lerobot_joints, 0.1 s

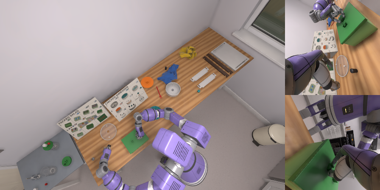R joints 70 17 -49 89 98 -91 -118, 415 72 130, 17 61 -77, -96 27 1, 8, tips 14 31 124, 15 63 125, 7 45 63, -10 43 56. L joints 53 51 -9 92 81 -74 -81, 564 334 188, 58 11 -81, -18 98 0, 35, tips 15 -13 124, 15 -81 125, 6 -44 74, -10 -40 66. Torso joints 479. Base. Camera 193 92 1471, 30 -27 -92, -81 -58 -9
{"right_j1.pos": 69.7, "right_j2.pos": 16.7, "right_j3.pos": -48.9, "right_j4.pos": 89.0, "right_j5.pos": 97.8, "right_j6.pos": -91.0, "right_j7.pos": -118.0, "right_grip.pos": 8, "right_thumb_x.pos": 14.4, "right_thumb_y.pos": 31.2, "right_thumb_z.pos": 123.5, "right_index_x.pos": 15.2, "right_index_y.pos": 63.0, "right_index_z.pos": 125.0, "right_middle_x.pos": 6.9, "right_middle_y.pos": 44.8, "right_middle_z.pos": 63.0, "right_ring_x.pos": -9.9, "right_ring_y.pos": 42.7, "right_ring_z.pos": 56.1, "left_j1.pos": 53.4, "left_j2.pos": 51.1, "left_j3.pos": -9.2, "left_j4.pos": 91.8, "left_j5.pos": 81.1, "left_j6.pos": -74.4, "left_j7.pos": -81.0, "left_grip.pos": 36, "left_thumb_x.pos": 15.1, "left_thumb_y.pos": -12.5, "left_thumb_z.pos": 124.4, "left_index_x.pos": 14.7, "left_index_y.pos": -80.6, "left_index_z.pos": 125.3, "left_middle_x.pos": 6.2, "left_middle_y.pos": -43.8, "left_middle_z.pos": 73.9, "left_ring_x.pos": -10.4, "left_ring_y.pos": -40.2, "left_ring_z.pos": 66.2, "t1.pos": 478.7, "forward.pos": 0.0, "left.pos": 0.0, "turn_left.pos": 0.0}

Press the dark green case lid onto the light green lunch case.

{"right_j1.pos": 69.2, "right_j2.pos": 16.1, "right_j3.pos": -49.7, "right_j4.pos": 87.5, "right_j5.pos": 96.8, "right_j6.pos": -90.7, "right_j7.pos": -119.2, "right_grip.pos": 0, "right_thumb_x.pos": 21.0, "right_thumb_y.pos": 72.0, "right_thumb_z.pos": 102.2, "right_index_x.pos": 23.5, "right_index_y.pos": 23.7, "right_index_z.pos": 102.7, "right_middle_x.pos": 6.9, "right_middle_y.pos": 44.8, "right_middle_z.pos": 63.0, "right_ring_x.pos": -9.9, "right_ring_y.pos": 42.7, "right_ring_z.pos": 56.0, "left_j1.pos": 53.7, "left_j2.pos": 51.0, "left_j3.pos": -9.3, "left_j4.pos": 91.4, "left_j5.pos": 81.1, "left_j6.pos": -74.5, "left_j7.pos": -81.2, "left_grip.pos": 36, "left_thumb_x.pos": 15.0, "left_thumb_y.pos": -12.7, "left_thumb_z.pos": 124.4, "left_index_x.pos": 15.1, "left_index_y.pos": -81.1, "left_index_z.pos": 125.3, "left_middle_x.pos": 6.2, "left_middle_y.pos": -43.8, "left_middle_z.pos": 74.0, "left_ring_x.pos": -10.4, "left_ring_y.pos": -40.5, "left_ring_z.pos": 65.9, "t1.pos": 478.0, "forward.pos": 0.0, "left.pos": -0.1, "turn_left.pos": 0.0}
